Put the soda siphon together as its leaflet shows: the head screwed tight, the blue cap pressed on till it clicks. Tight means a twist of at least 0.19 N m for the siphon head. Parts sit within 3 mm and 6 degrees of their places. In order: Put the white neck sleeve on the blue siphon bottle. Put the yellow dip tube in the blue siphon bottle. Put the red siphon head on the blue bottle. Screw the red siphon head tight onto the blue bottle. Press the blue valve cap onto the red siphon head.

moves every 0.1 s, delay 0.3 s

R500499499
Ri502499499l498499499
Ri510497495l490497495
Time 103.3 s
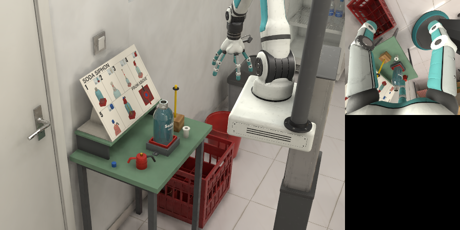C532 R567741738500600500466500406158t500410647i585472647m553573647r447573647l415472647e582604670

Ri519494489l481494489
Ri518494489l482494489
Ri516495489l484495489
Ri512496491l488496491
hold
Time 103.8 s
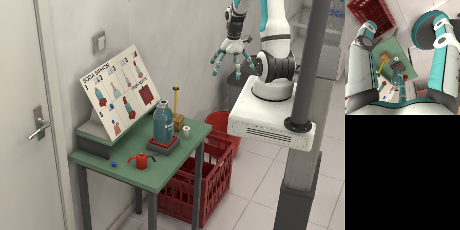C532 R567741738500600500466500406158t500410647i601467638m553573647r447573647l399467638e582604669

hold
R501498499
R500491499t500504500m498497500r502497500
R496485498500499500500t500507500m496494500r504494500
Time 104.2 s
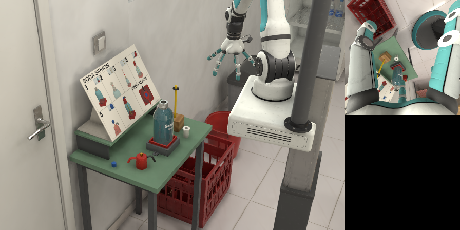C532 R567741738500600500466500406158t500410647i612463630m553573647r447573647l388463630e582604669

R485488494500497500500t500510500m494492500r506492500
R474497490500495500500t500510500m494492500r506492500
R469509488500494500500t500509500m494492500r506492500
R468519488500494500500t500507500m494492500r506492500
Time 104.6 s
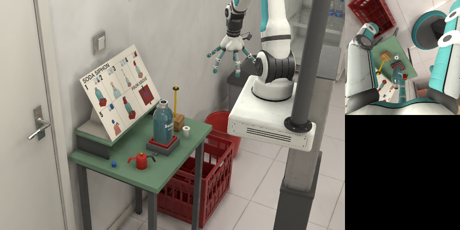C532 R565737738500600500467500406152t500416647i613463629m550568647r451568647l387463629e582603667

R469524488500494500500t500505500m494491500r506491500
R469524488500494501500t500505500m494491500r506491500
R469524488500494501500t500506500m494491500r506491500
R469524488500494501500t500507500m493491500r507491500
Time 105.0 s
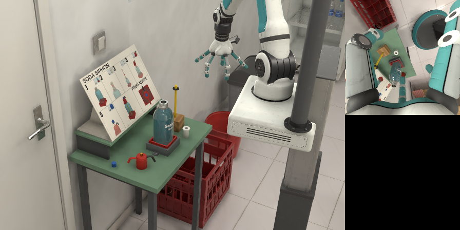C532 R552742733501600500475500403128t500427647i613463629m542558647r458558647l387463629e577604668

R469524488500494500500t500508500m493491500r507491500
R470525489500494500500t500508500m493491500r507491500
R472528489500495501500t500508500m493491500r507491500
R475530490500495501500t500508500m493491500r507491500
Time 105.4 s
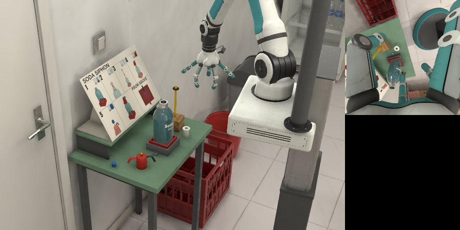C532 R538753728500600500484500401105t500434647i613463629m534547647r466547647l387463629e568608673

R478532492501496501500t500509500m493490500r507490500
R481535493501496501500t500510500m496494500r504494500
R485537493500497501500t500510500m497495500r503495500
R488538494500498501500t500511500m497496500r503496500
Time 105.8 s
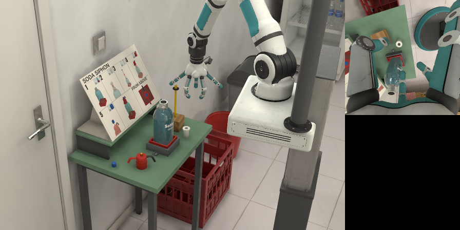C532 R526765724501600500492500400081t500445647i613463629m526537647r474537647l387463629e558616678

R492539496t500511500
R495540498500499500500t500504499m497496499r503496499
R498539498500499500500t500510497i497501502m494492497r506492497l503501502
R500536499t500502500i500500499m500501500r500501500l500500499
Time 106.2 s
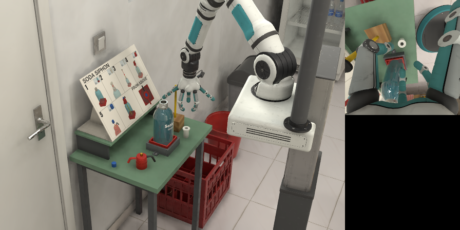C532 R519782721500600500496500400062t500458647i613463629m522530647r478530647l387463629e549627684

R501529499i501500499l499500499
R501520500m503504501r497504501
R501510499
hold
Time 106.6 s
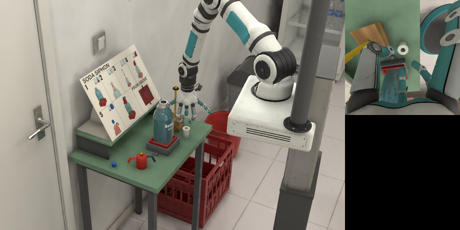C532 R518800721500600500497500400052t500465646i612464630m520527646r480527646l388464630e542643691

hold
hold
hold
hold
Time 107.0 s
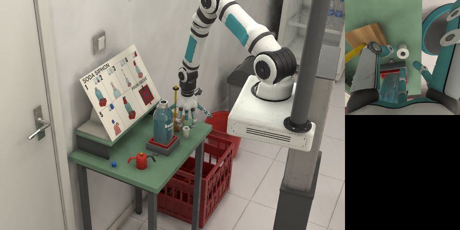C532 R519803721500600500497500400056t500464647i613463629m521529647r479529647l387463629e541645692

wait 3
R501498500
hold
R501499499
hold
R501499499
R501500499t500502500m499499500r501499500
R501507499t500505500m497496500r503496500
R501514499t500505498i499500501m497496499r503496499l501500501
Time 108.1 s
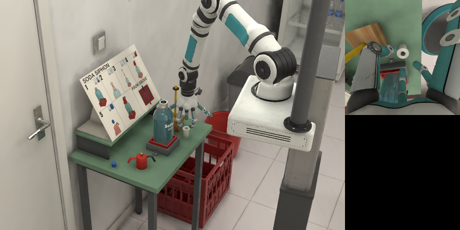C532 R519802721500600500497500400056t500464647i613463629m521529647r479529647l387463629e541645692

R501517499t500501500i500500501m500499500r500499500l500500501
R502516499t500503500m499498500r501498500
R501511499t500506501m497496501r503496501
R501505499t500509500m495493500r505493500
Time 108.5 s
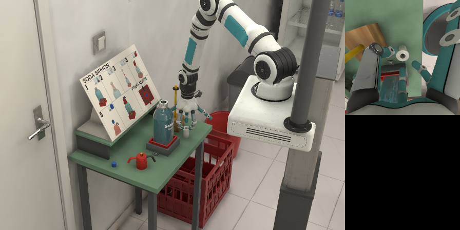C532 R519807721500600500497500400047t500468646i613463629m519526646r481526646l387463629e540647693

R501501499t500505500m497496500r503496500
Rt500505500m497495500r503495500
Rt500501499m499499499r501499499
Rt500508496i499500500m495494496r505493496l501500500
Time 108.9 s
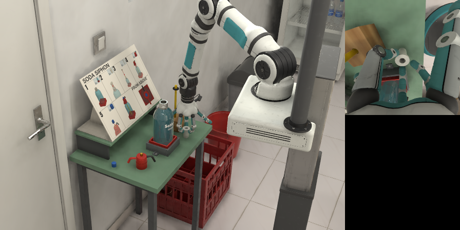C532 R519811721500600500497500400036t500475647i612464630m516521647r484521647l388464630e539652694

Rt500515492i497501503m492489493r508489493l503501503
Rt500518490i494502505m490487492r510487492l506502505
Ri494502505m491487493l506502505
Ri494502505l506502505
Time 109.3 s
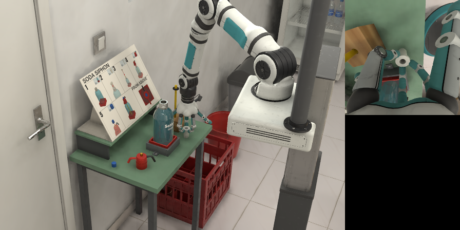C532 R519811721500600500497500400030t500477646i610464632m514519646r486519646l390464632e539652694

R501498499i494502504l506502504
R501490499i496501503l504501503
R500481500
R500468500
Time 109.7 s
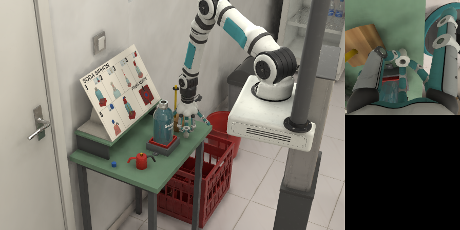C532 R519811721500600500497500400029t500479645i602467639m513519646r487519645l398467639e539652694

R501458499
R501451499
R500448499
R497447498
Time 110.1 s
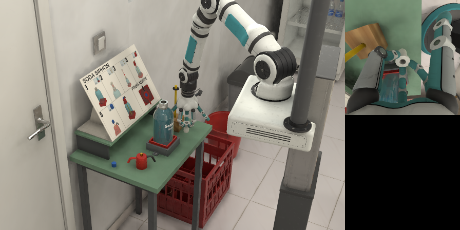C532 R519801721500600500497500400029t500479645i599467640m513519646r487519645l401467640e541645692

R494447495
R489449491
R484452487
R478455483
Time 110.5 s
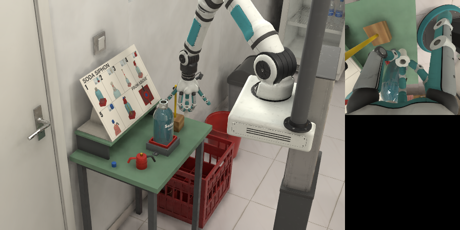C532 R518779720500600500497500400029t500479645i600467640m513519646r487519645l400467640e547628684

R474459480m492486492
R470464476
R467469475
R468474475
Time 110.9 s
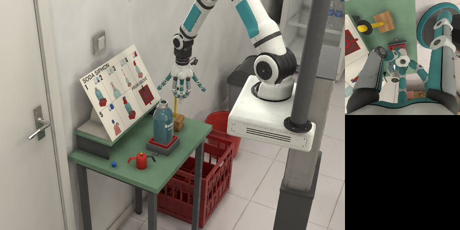C532 R510759714500600500497500400029t500479645i600467640m513519646r487519645l400467640e551615671

R471480478r508487493
R481494485
R491507492
R497508498
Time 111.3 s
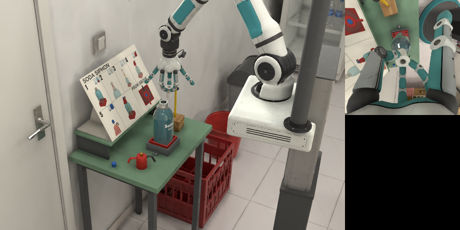C532 R495745702500600500497500400029t500478645i600467640m514518646r487519645l400467640e550609659

hold
hold
hold
hold
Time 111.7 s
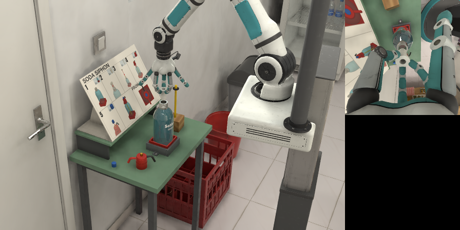C532 R492748700500600500497500400029t500478645i600467640m514518646r487518646l400467640e548610659

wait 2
R502505500
R503509500
R502511501
R501510501
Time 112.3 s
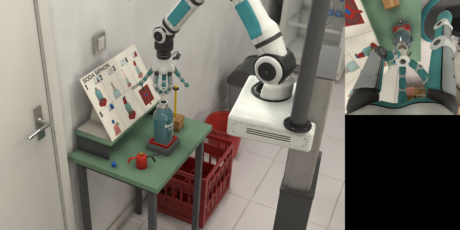C532 R492748700500600500497500400029t500478645i600467640m514518646r487518646l400467640e548610659

R501511500
R501513500
R501517500
R501520500
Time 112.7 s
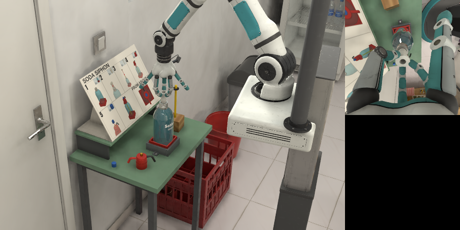C532 R492752701500600500497500400029t500478645i600467640m514518646r487518646l400467640e546613661

R501517500
R501511500
R501505500
hold
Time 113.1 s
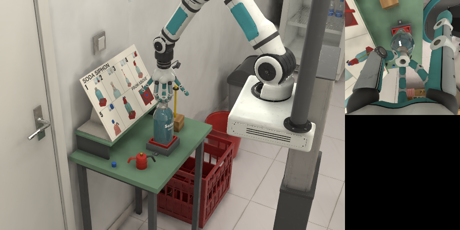C532 R492761701500600500497500400029t500478645i600467640m514518646r487518646l400467640e542617664

hold
R501502500500498500500t500508496m496493497r504493497
R501501500500497500500t500499500m499500500r500499500
Rm500501500r500501500
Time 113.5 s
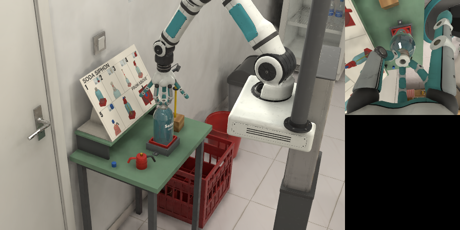C532 R492762701500600500497500400028t500478645i600467640m513518645r487518646l400467640e541618665

Rm501501500r500501500
Rt500500499
Rt500499500m501501500r500501500
R501501500t500495500i501500499m503504500r497504499l499500499
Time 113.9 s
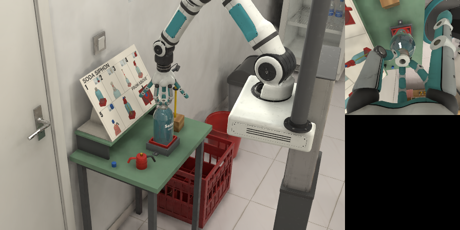C532 R492762701500600500499500400031t500477646i600467640m514519645r486519646l400467640e541618665

Rt500489501i506498495m506509501r494508500l494498495
Rt500488501i505498496m507510501r494509500l495498496
Rt500494501i512496490m504505501r497505501l488496490
R501497500t500501501i513496489m500499501r501499501l488496489
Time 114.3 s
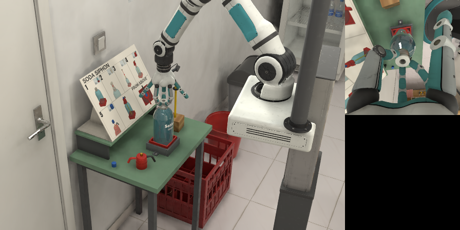C532 R492763701500600500499500400034t500475645i600467640m515520645r485521646l400467640e541618665

R501490500t500505501m497496501
R502481502t500505500i507498494r503496500
R506473511t500506500m497496500r503496500
R510472524t500503500r501498500
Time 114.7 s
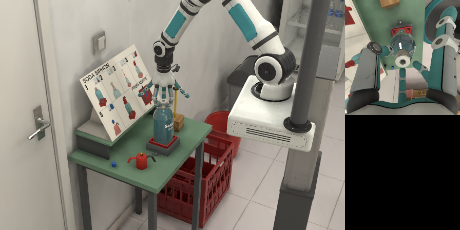C532 R492763701500600500499500400053t500465647i606465635m521528646r480528646l394465636e541618665

R514484538500501500500t500506498i500500499m497495498r503496498l496499496
R516498548500502500500t500502500i500500499m499498500r501499500l495499496
R518507552t500503499i500500499m498498499r501498499
R518508552500502500500t500507497i498501502m496495498r504495498l498499498
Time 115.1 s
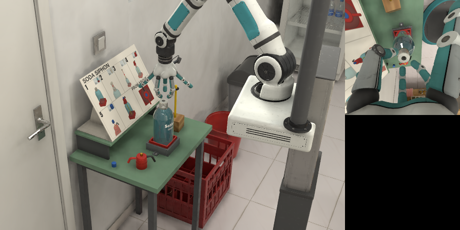C532 R494753706500600500499500400041t500472647i612463630m517523647r483523647l392465633e547614664

R517507548t500499500i501500500m500501500r499501500l497499497
R515506542501501500500m501501501r500500501l497499497
R511508530501501500500
R507509517r500500501
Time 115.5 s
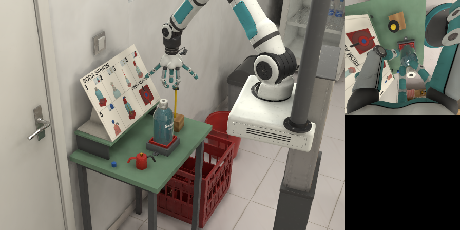C532 R501754727500600499497499400033t500477645i612464630m515520646r485521645l390464632e549619675

R503505506
R501501501
R501499499
hold
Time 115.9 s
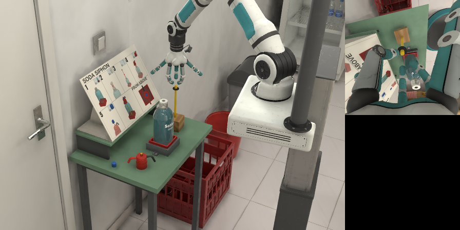C532 R505758741500600499495499400036t500474646i613463629m515521647r485521646l389464631e550625682

hold
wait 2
R501506498t500502500m498497500r502497500
R501513498t500504500m497496500r503496500
R501516498m497496500r503496500
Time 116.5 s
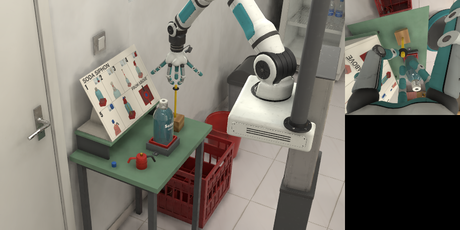C532 R506758742500600500495500400036t500474646i613463629m515521647r485521647l389464631e550625683

R500513499t500504501m497496500r503496500
R501509498t500504501m497496500r503496500
R501504499t500505500m497496500r503496500
Rt500506500m497496500r503495500
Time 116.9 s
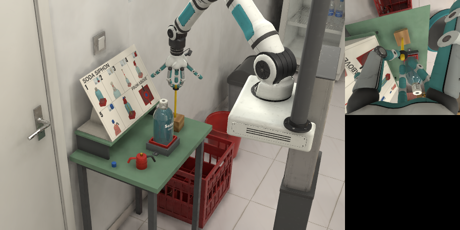C532 R506763741500600500495500400028t500477646i613463629m513518647r487518647l389464631e549627684

Rt500506500m497495500r503495500
R501499499t500505500m496495500r503495500
Rt500506500m496495500r504495500
Rt500508495i499500501m495494495r505494495l500500499
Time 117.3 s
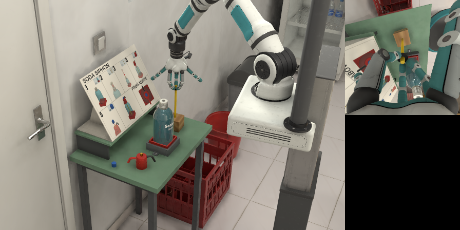C532 R506766741500600500495500400016t500484647i613463629m510513647r491513647l389464631e548629685

Rt500516489i496501503m491488490r509488490l502501502
Rt500522484i493502506m488483485r512483485l505502504
Rl506502505
R501498499i494502505m487484487l506502505
